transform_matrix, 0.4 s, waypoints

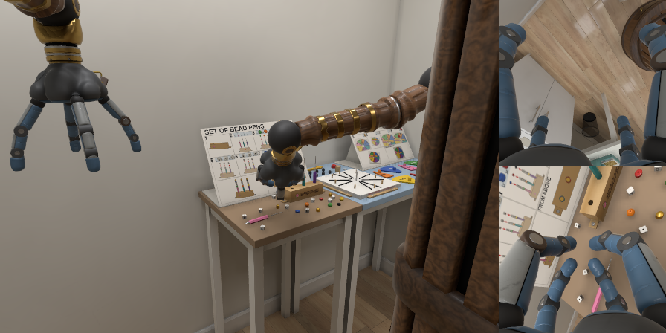R 517 44 906, 66 -32 -68, -61 30 -74, 34, tips 0 -27 179, 27 0 179, 0 27 179, -27 0 179. L 419 572 1091, 0 0 -100, 26 -97 0, 195, tips 0 110 179, 110 0 179, 0 -110 179, -110 0 179. Base. Camera -261 470 1225, 89 -37 -28, -39 -92 -2
right matrix: -0.438 -0.605 0.665 0.517 -0.899 0.303 -0.317 0.044 -0.010 -0.736 -0.677 0.906; gripper: 0.034; thumb: 0.000 -0.027 0.179; index: 0.027 0.000 0.179; middle: 0.000 0.027 0.179; ring: -0.027 0.000 0.179
left matrix: 0.965 0.262 -0.002 0.419 0.262 -0.965 0.000 0.572 -0.002 -0.001 -1.000 1.091; gripper: 0.195; thumb: 0.000 0.110 0.179; index: 0.110 0.000 0.179; middle: 0.000 -0.110 0.179; ring: -0.110 0.000 0.179
base: 0.000 0.000 0.000

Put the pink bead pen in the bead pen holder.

right matrix: -0.547 -0.813 0.198 0.498 -0.837 0.539 -0.098 0.097 -0.027 -0.219 -0.975 0.885; thumb: 0.000 -0.026 0.179
left matrix: 0.965 0.262 -0.003 0.419 0.262 -0.965 0.001 0.572 -0.003 -0.001 -1.000 1.090
